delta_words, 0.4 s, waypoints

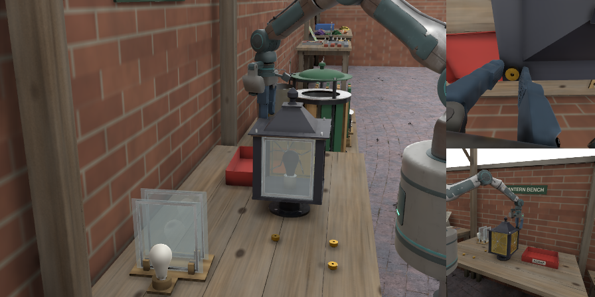R 136 378 1651, -1 100 0, -52 0 -86, 32. Base. Camera 684, 0 29 96, 100 1 0

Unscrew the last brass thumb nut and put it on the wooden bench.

R left 6 away 12 cw 56 B500500500
